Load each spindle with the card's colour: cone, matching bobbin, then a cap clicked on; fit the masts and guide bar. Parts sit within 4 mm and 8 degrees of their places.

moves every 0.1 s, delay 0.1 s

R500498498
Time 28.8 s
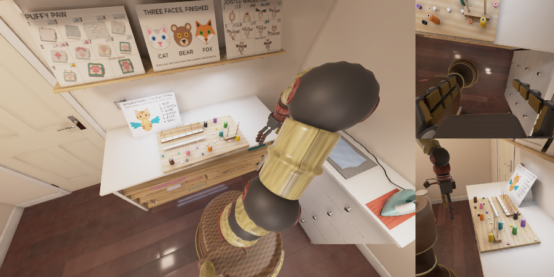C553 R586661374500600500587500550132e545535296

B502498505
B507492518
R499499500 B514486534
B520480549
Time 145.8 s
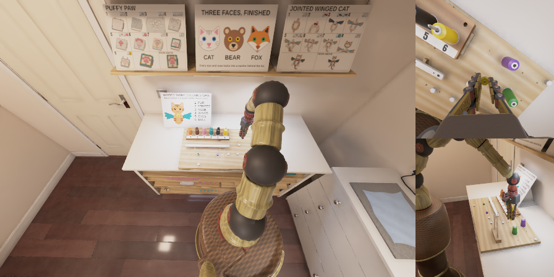C553 R566710421501600501584499554018e549571345

R465475513499518501500
R465478513500518501500
R466479512500518500500
R466478512500518500500
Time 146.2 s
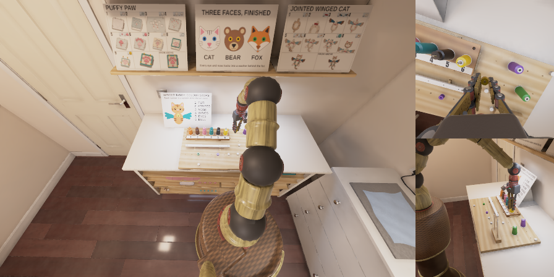C553 R550699428501600500597499526018e540566344

R468482510500517501500
R472486509500515501500
R478491507501512500500
R484496505501508500500
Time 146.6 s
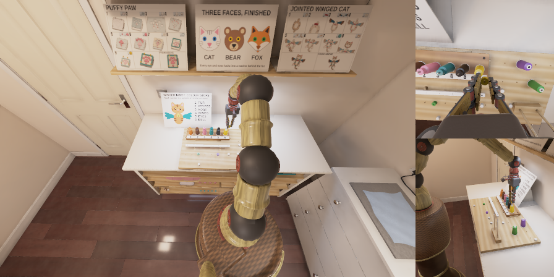C553 R539693433500600500600500505018e535566345

R490500502500505501500
R495502500500503501500
R498502499
R499501499
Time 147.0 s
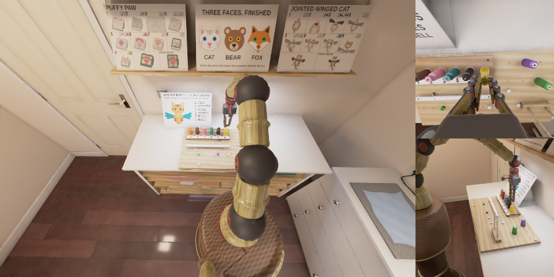C553 R535694434500600500600500498018e533567346

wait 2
R499498498
hold
R500499498
R500503498
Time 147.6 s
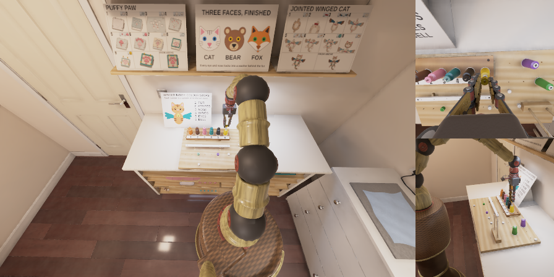C553 R535695434500600500600500498018e533567346

R500507498
R499510498
R499511498
R500511498
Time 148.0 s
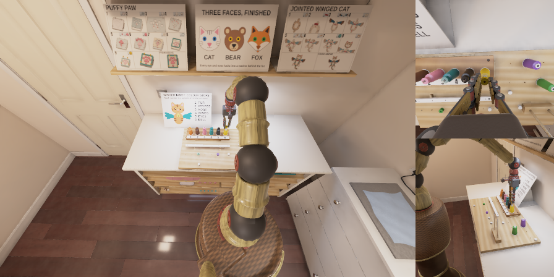C553 R535698434500600500600500498018e533569347

R500509499
R500504499
hold
R499499498
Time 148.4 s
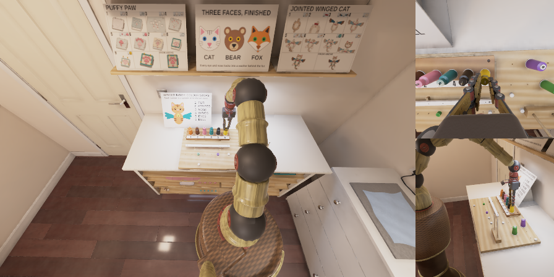C553 R535702434500600500600500498018e533571349

hold
R500499498500501499510
hold
R499499498500500500500
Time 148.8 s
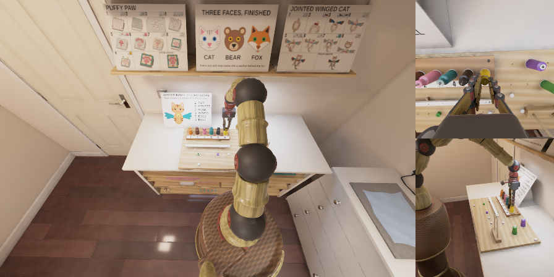C553 R535702434500600500600500498018e533571349

hold
hold
hold
hold
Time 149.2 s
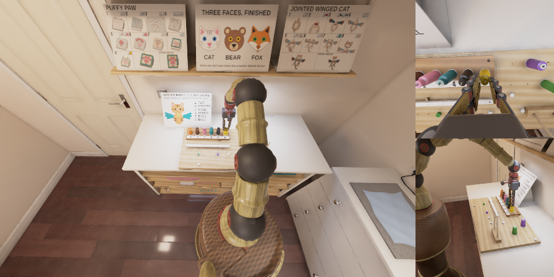C553 R535703434500600500600500498027e533571349

hold
R500496499
R501490498500499500500
R502482496500498500500
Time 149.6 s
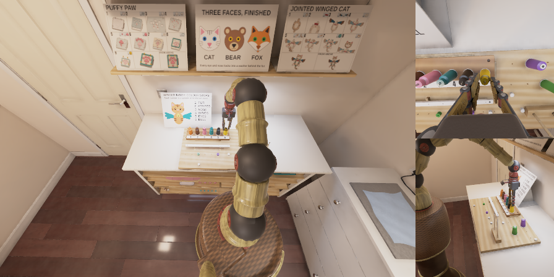C553 R535702434500600500600500498028e533571349

R508479489500493499500
R514482480499488498500
R518491475498484498500
R520501474498482498500
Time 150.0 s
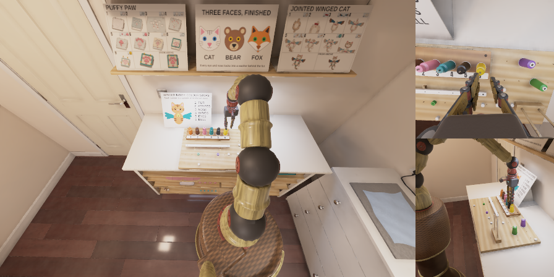C553 R539695428502600500599498511028e534565344

R520509473498482498500
R520511474498482498500
R520510473497482497500
R519510473497482497500
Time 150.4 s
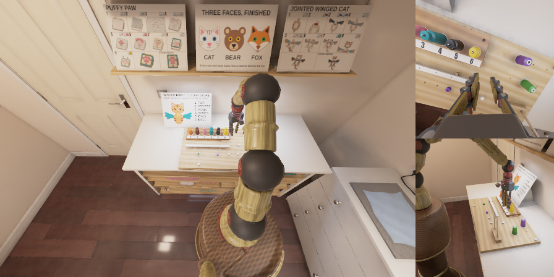C553 R548699418505600498592496538028e537562340

R520510473498482498500
R520509473498482498500
R520510473497482498500
R520509474496482498500
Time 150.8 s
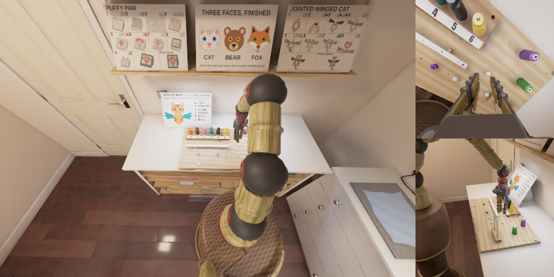C553 R556704406509600496578495562028e540561337

R520511473496482498500
R520510473497483498500
R518510475497484498500
R515510478497486499500
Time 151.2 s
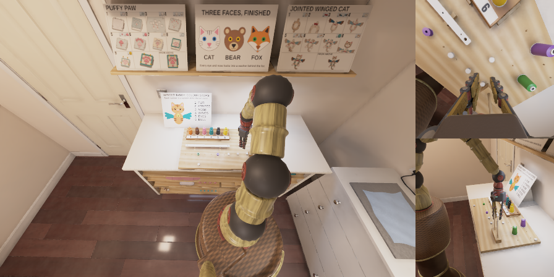C553 R565709395513599494559497580028e543560334

R512510483497489499500
R509509487498492499500
R505508492499495499500
R503506495500497499500
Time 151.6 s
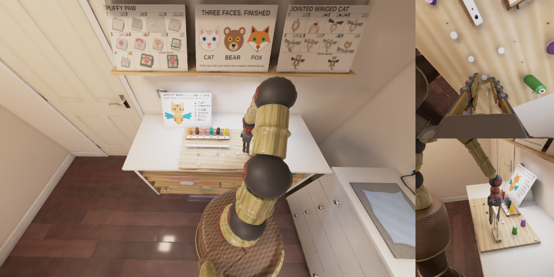C553 R570715389515599492546500589028e546561334

R501503497
R500501497
R500499498500500500500
hold
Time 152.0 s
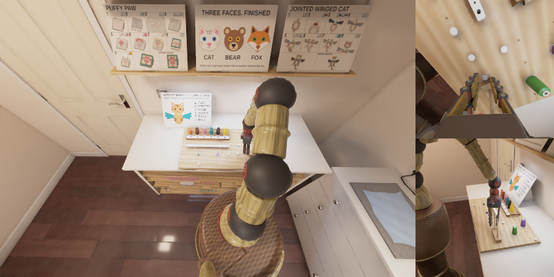C553 R571717388516598492545500590028e546563335

hold
hold
R499505499
R499512499
R500513499
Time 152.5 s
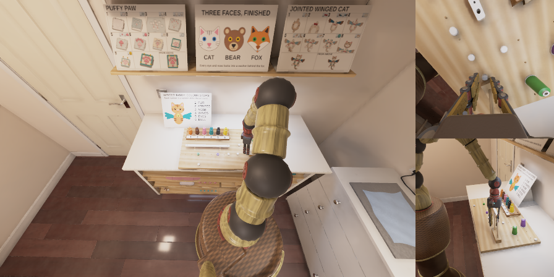C553 R571718389515598492545500590028e547565337

R500509500
R500505499
hold
hold
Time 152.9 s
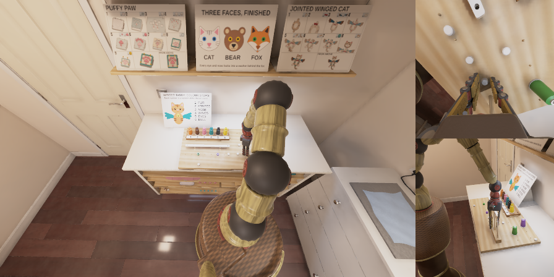C553 R571723389516598492545500590028e547567338

R499498498500500500472
hold
hold
R500498499
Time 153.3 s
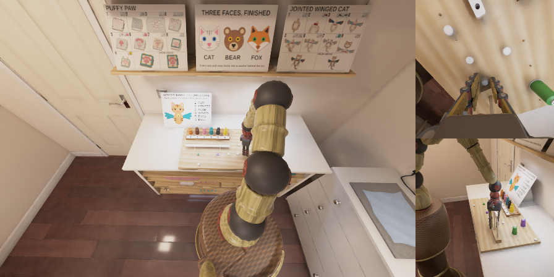C553 R571723389516598492545500590028e547567338

hold
hold
hold
hold
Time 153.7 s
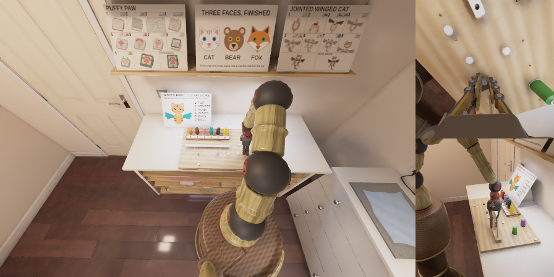C553 R571722389516598492545500590016e547566338

hold
hold
R499499499
R496495501501501500500
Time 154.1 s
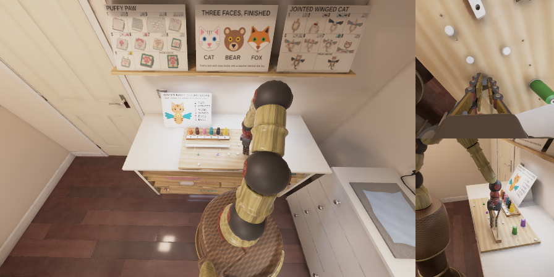C553 R571722389515599492545501589000e548566339

R493487503501502499500
R494489501
hold
hold
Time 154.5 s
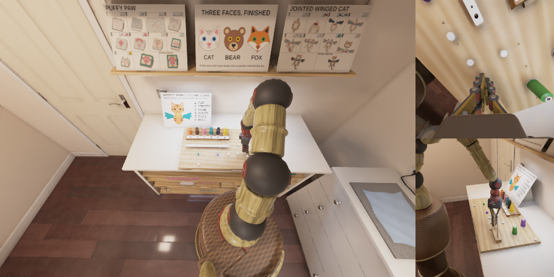C553 R569719390516598492546500589000e546564337

hold
R500490499500500500510
R499479498500500500507
R499465499
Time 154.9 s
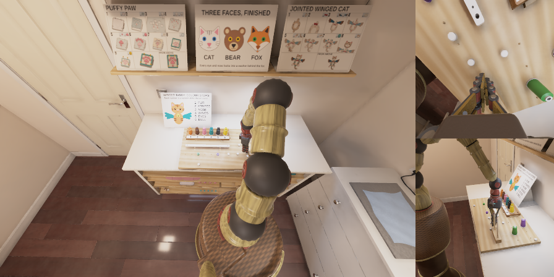C553 R569718389516598492546500589000e545564336

R499455499500501500528
R500448498501504500500
R501448498502508500500
R501459497502513500500
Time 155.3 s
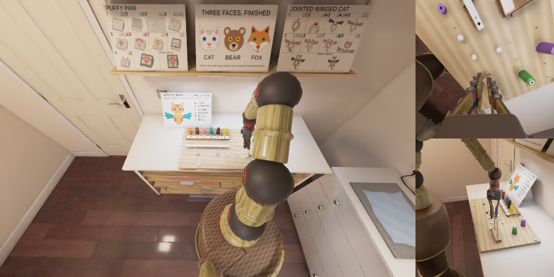C553 R568700389516599493548498587008e543554326

R501473497502517500500
R501486497503518499500
R501493497504518499500
R500496496503519500500
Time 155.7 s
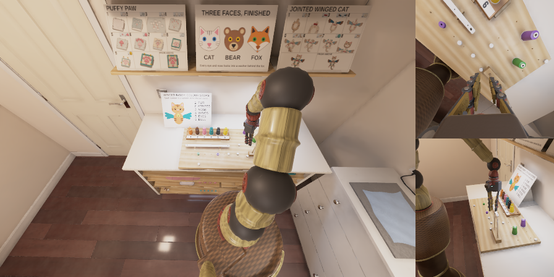C553 R569688389515599494567494574027e542547319

R501494496504519500500
R501495496504518500500
R501495495503518500500
R500496496503519500500
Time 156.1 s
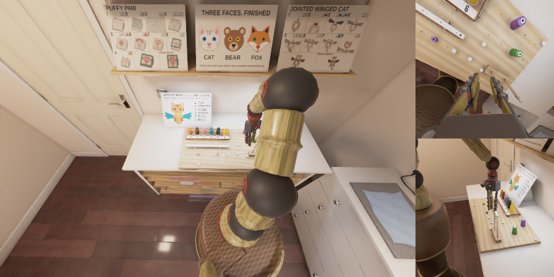C553 R569686388513599496586491549028e542546316

R500496496504519500500
R501496496504518500500
R501495496503518500500
R501495496503518500500
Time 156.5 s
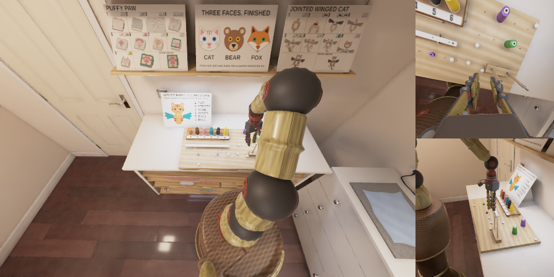C553 R570685387512599498596489526028e542545314

R501495496503518500500
R500495496503519500500
R500495496503519501500
R501495496504518501500
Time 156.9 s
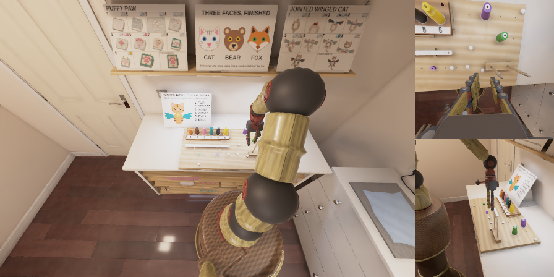C553 R570684386511599499599489494028e542544311

R501495496504518501500
R500495496503518501500
R500495496502518500500
R501496496503519500500
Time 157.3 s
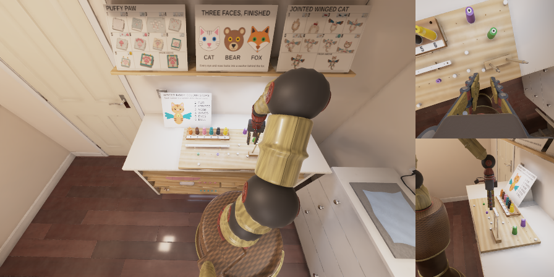C553 R571682385510600501594491467028e542543309

R501496496503519501500
R501495496503518502500
R501495496503518501500
R501496495503518501500
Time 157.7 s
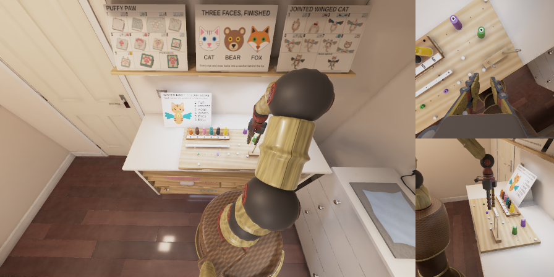C553 R571681384509600502583494445028e543543307

R500500495502518501500
R500511496502518501500
R500525497502517501500
R500539497502512501500
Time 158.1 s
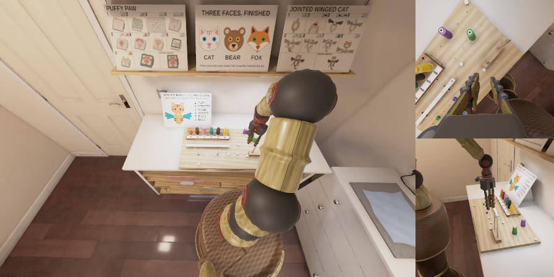C553 R571683383508600504565498424028e543543307

R500548498502506501500
R500548498
R500543498
R500534498
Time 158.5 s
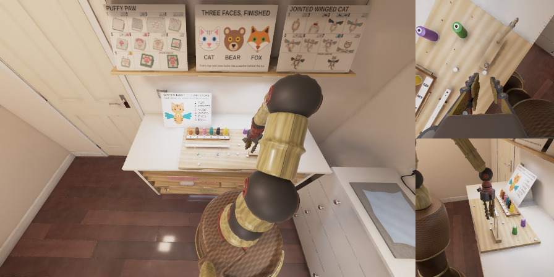C553 R572703382507600504555500416028e547551318

R499525497
R499515498
R500508499
R500504499
